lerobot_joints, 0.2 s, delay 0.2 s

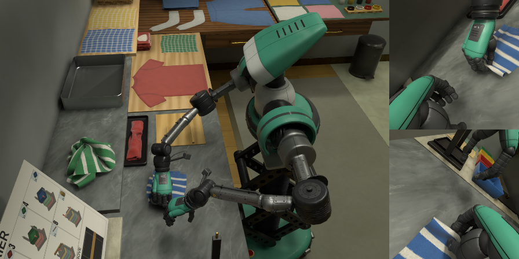R joints 63 1 -70 66 73 -59 -37, 484 178 23, 0 2 -100, 1 100 2, 1, tips 16 41 122, 21 57 125, 4 57 124, -12 54 122, -27 56 109. L joints 20 98 -30 126 75 -41 22, 433 323 109, -8 2 -100, -95 31 8, 45, tips 15 -17 124, 21 -76 125, 4 -76 125, -13 -77 122, -28 -80 110. Torso joints 247. Base. Camera 440 1083 1210, -6 -75 -66, -100 8 0
{"right_j1.pos": 63.4, "right_j2.pos": 1.0, "right_j3.pos": -70.5, "right_j4.pos": 65.9, "right_j5.pos": 73.3, "right_j6.pos": -58.7, "right_j7.pos": -37.0, "right_grip.pos": 1, "right_thumb_x.pos": 15.6, "right_thumb_y.pos": 41.2, "right_thumb_z.pos": 122.1, "right_index_x.pos": 20.8, "right_index_y.pos": 57.0, "right_index_z.pos": 124.6, "right_middle_x.pos": 3.8, "right_middle_y.pos": 56.9, "right_middle_z.pos": 124.1, "right_ring_x.pos": -12.4, "right_ring_y.pos": 54.0, "right_ring_z.pos": 121.8, "right_little_x.pos": -27.1, "right_little_y.pos": 55.9, "right_little_z.pos": 108.9, "left_j1.pos": 20.1, "left_j2.pos": 98.2, "left_j3.pos": -29.7, "left_j4.pos": 125.7, "left_j5.pos": 74.7, "left_j6.pos": -40.6, "left_j7.pos": 21.9, "left_grip.pos": 46, "left_thumb_x.pos": 14.7, "left_thumb_y.pos": -16.9, "left_thumb_z.pos": 124.2, "left_index_x.pos": 21.3, "left_index_y.pos": -76.3, "left_index_z.pos": 125.5, "left_middle_x.pos": 4.3, "left_middle_y.pos": -76.5, "left_middle_z.pos": 125.3, "left_ring_x.pos": -12.7, "left_ring_y.pos": -77.1, "left_ring_z.pos": 121.8, "left_little_x.pos": -27.7, "left_little_y.pos": -79.5, "left_little_z.pos": 109.6, "t1.pos": 247.2, "forward.pos": 0.0, "left.pos": 0.0, "turn_left.pos": 0.0}

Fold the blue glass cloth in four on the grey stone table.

{"right_j1.pos": 65.8, "right_j2.pos": 0.0, "right_j3.pos": -73.8, "right_j4.pos": 63.9, "right_j5.pos": 76.5, "right_j6.pos": -56.6, "right_j7.pos": -36.8, "right_grip.pos": 22, "right_thumb_x.pos": 14.5, "right_thumb_y.pos": 25.6, "right_thumb_z.pos": 124.7, "right_index_x.pos": 20.9, "right_index_y.pos": 67.0, "right_index_z.pos": 125.9, "right_middle_x.pos": 3.9, "right_middle_y.pos": 66.8, "right_middle_z.pos": 125.9, "right_ring_x.pos": -12.4, "right_ring_y.pos": 66.3, "right_ring_z.pos": 121.7, "right_little_x.pos": -27.9, "right_little_y.pos": 67.0, "right_little_z.pos": 109.7, "left_j1.pos": 19.9, "left_j2.pos": 97.8, "left_j3.pos": -29.8, "left_j4.pos": 125.5, "left_j5.pos": 74.5, "left_j6.pos": -40.7, "left_j7.pos": 21.9, "left_grip.pos": 47, "left_thumb_x.pos": 14.8, "left_thumb_y.pos": -16.4, "left_thumb_z.pos": 124.2, "left_index_x.pos": 21.3, "left_index_y.pos": -76.0, "left_index_z.pos": 125.5, "left_middle_x.pos": 4.3, "left_middle_y.pos": -76.1, "left_middle_z.pos": 125.2, "left_ring_x.pos": -12.7, "left_ring_y.pos": -76.9, "left_ring_z.pos": 121.8, "left_little_x.pos": -27.6, "left_little_y.pos": -79.7, "left_little_z.pos": 109.5, "t1.pos": 248.5, "forward.pos": -0.1, "left.pos": 0.0, "turn_left.pos": 0.0}
